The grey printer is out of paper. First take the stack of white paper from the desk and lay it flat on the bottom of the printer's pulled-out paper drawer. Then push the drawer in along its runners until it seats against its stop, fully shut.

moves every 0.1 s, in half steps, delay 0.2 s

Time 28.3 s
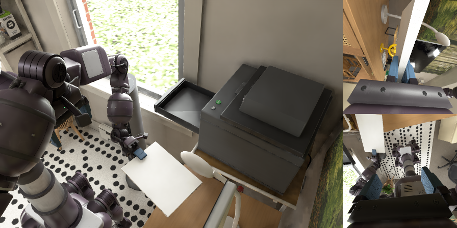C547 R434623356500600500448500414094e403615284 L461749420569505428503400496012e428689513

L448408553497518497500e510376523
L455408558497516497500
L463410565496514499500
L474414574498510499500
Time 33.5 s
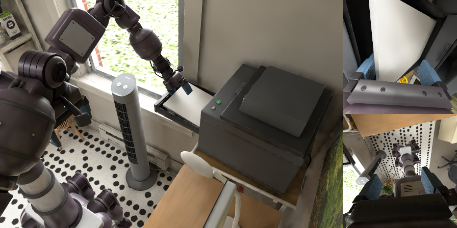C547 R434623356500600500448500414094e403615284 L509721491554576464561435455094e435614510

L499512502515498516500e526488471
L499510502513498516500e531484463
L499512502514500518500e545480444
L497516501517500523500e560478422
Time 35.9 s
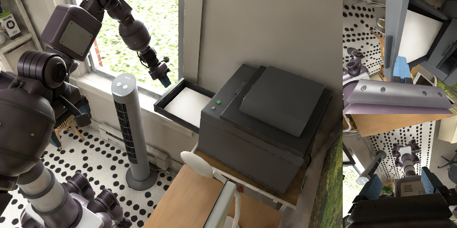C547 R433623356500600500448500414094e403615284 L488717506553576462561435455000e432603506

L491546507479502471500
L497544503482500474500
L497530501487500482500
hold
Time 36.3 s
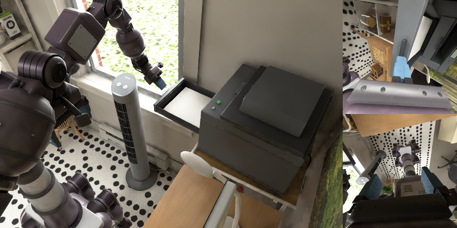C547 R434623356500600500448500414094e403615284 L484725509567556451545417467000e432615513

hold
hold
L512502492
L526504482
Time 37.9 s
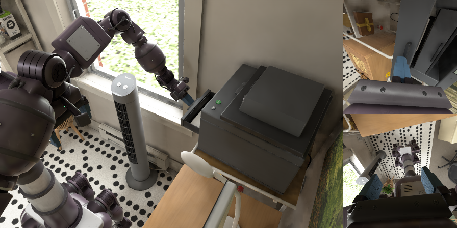C547 R433623356501600500448500414094e403615284 L521728482570551449540414469000e438634515

L574498447
L562498455
L547500466
L535500475
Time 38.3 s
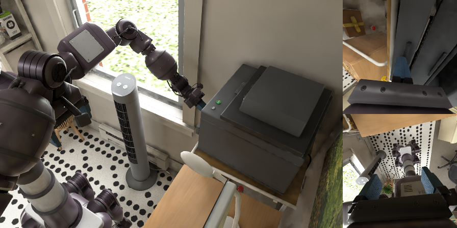C547 R434623356500600500448500414094e403615284 L538728470569551449540414469000e444645512

L523500483
L515500489
L512500490
L512502492
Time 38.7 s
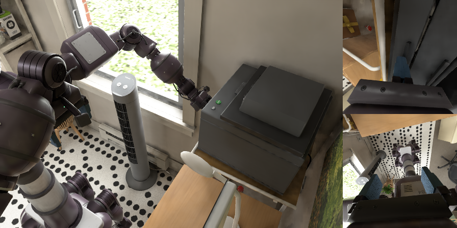C547 R434623356500600500448500414094e403615284 L545728465570551449540414469000e449649509

L508500495497500501500
hold
hold
hold
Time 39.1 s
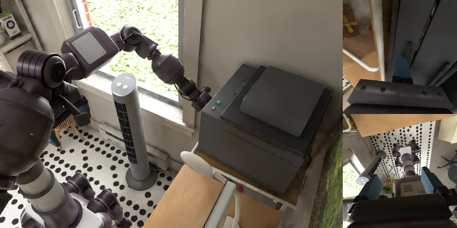C547 R433622357501600500448500414094e403615284 L545729464569551449541414470000e450650508

L491490507500498500514
L473480520500500500536
L453468534500500500500
L444458541501500498540
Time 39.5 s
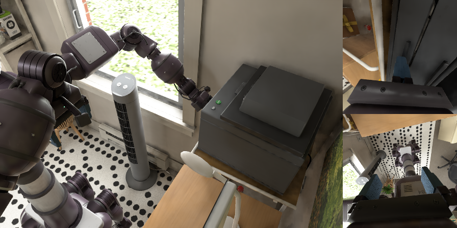C547 R434623356500600500448500414094e403615284 L544727465569551449541414470000e450649508

L441454544500500500540
L446456540500500500540
L456464531500500500540
L468472522500500500540
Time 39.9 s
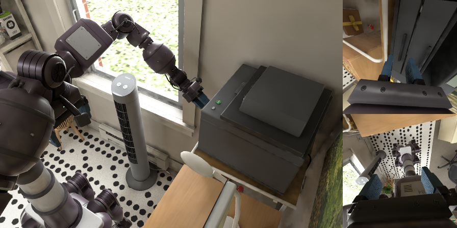C547 R433623356500600500448500414094e403615284 L533719473570551449541414470039e442637513

L482486513498502499533
L494496504
L500502500500500500500
hold
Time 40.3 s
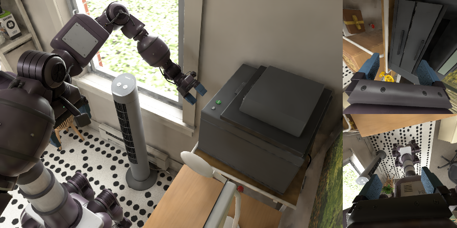C547 R433623356500600500448500414094e403615284 L527714477570550449540413470094e438627514

hold
hold
L500500500
hold
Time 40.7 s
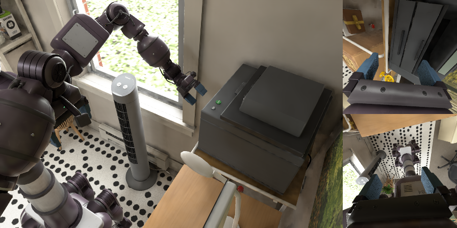C547 R433623356500600500448500414094e403615284 L528714477570550449540414470094e438627514

hold
hold
hold
hold
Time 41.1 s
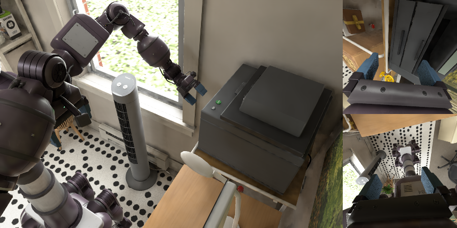C547 R434623356500600500448500414094e403615284 L528714477570550449540414470094e438627514

hold
hold
hold
hold
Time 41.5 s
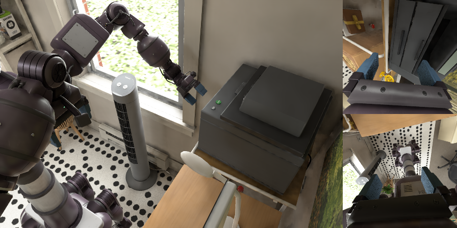C547 R434623356500600500448500414094e403615284 L528714477570550449540414470094e438627514

done
